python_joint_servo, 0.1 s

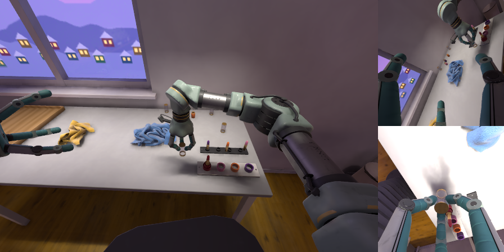R joints 88 16 -85 87 -131 115 -85, 523 -33 135, 0 0 -100, 46 -89 0, 20, tips 0 -17 145, 17 9 145, -16 10 145. L joints 1 73 22 122 -77 54 -153, 453 308 342, 63 -74 -23, -77 -54 -35, 142, tips 0 82 147, 71 -41 147, -71 -41 147. Torso joints 320. Base. Camera 110 -8 585, 77 -10 -63, -13 -99 0
right.servo_j([1.534, 0.279, -1.483, 1.520, -2.279, 2.008, -1.475])
right.gripper.move(0.020)
right.move_thumb(0.000, -0.017, 0.145)
right.move_index(0.017, 0.009, 0.145)
right.move_middle(-0.016, 0.010, 0.145)
left.servo_j([0.016, 1.275, 0.389, 2.127, -1.351, 0.950, -2.663])
left.gripper.move(0.142)
left.move_thumb(0.000, 0.082, 0.147)
left.move_index(0.071, -0.041, 0.147)
left.move_middle(-0.071, -0.041, 0.147)
torso.move(0.320)
base.move(0.000, 0.000, 0.000)

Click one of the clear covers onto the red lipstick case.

right.servo_j([1.566, 0.425, -1.452, 1.667, -2.267, 2.077, -1.508])
right.gripper.move(0.005)
right.move_thumb(0.000, 0.009, 0.129)
right.move_index(-0.017, -0.010, 0.118)
right.move_middle(0.016, -0.011, 0.120)
left.servo_j([0.014, 1.274, 0.389, 2.126, -1.352, 0.951, -2.664])
